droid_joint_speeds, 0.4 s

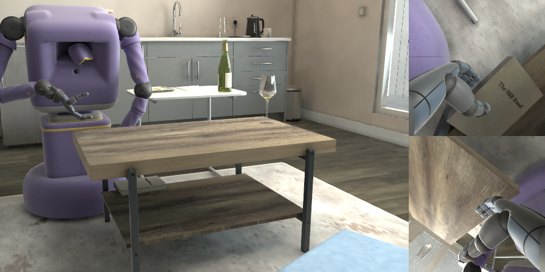R joints 22 31 -51 125 43 -47 149, 395 24 595, 16 98 8, 7 7 -100, 83, tips 17 -11 104, 26 92 107, 7 92 107. L joints 38 16 -122 56 -13 -57 -50, 298 244 219, 89 13 -44, 46 -14 88, 49, tips 17 -8 105, 26 -72 106, 7 -72 106. Torso joints 82. Camera 2320 -198 874, -90 37 -22, 38 93 0

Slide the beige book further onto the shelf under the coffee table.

[0.00, 0.00, 0.00, 0.00, 0.00, 0.00, 0.00, 0.00, 0.000, 0.000, 0.000, 0.000, 0.000, 0.000, 0.000, 0.000, 0.000, 0.16, 0.00, 0.08, -0.08, 0.14, 0.19, -0.17, 0.40, 0.000, 0.000, 0.000, 0.000, 0.000, 0.000, 0.000, 0.000, 0.000, 0.000]
